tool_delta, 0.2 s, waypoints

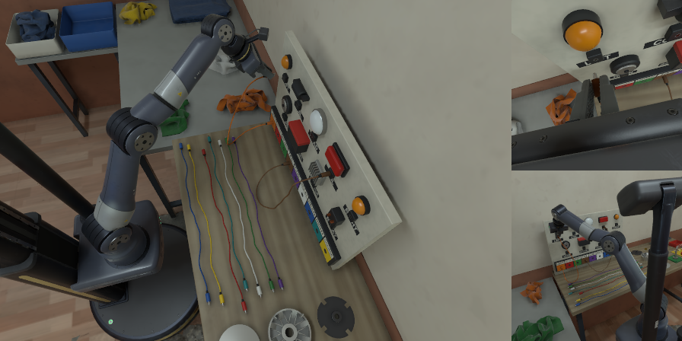R 66 597 724, 65 73 20, 28 1 -96, 12. Base. Camera 925, 4 86 52, 100 -4 0

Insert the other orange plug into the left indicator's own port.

R497504519500496500488 B500500500
